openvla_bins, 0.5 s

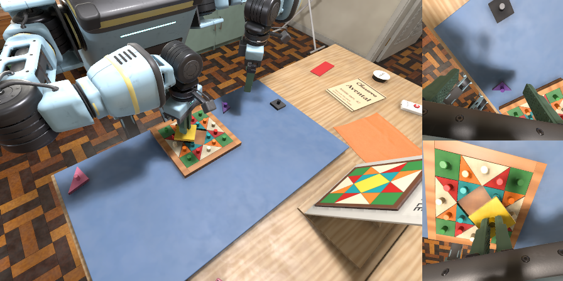R -74 -38 650, -5 63 77, -47 67 -58, 11. L 123 -208 740, -4 63 78, -14 77 -63, 110. Base. Camera 578, 4 -63 -78

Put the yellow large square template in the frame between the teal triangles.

146 123 138 127 136 139 0 128 128 128 128 128 128 255 128 128 128
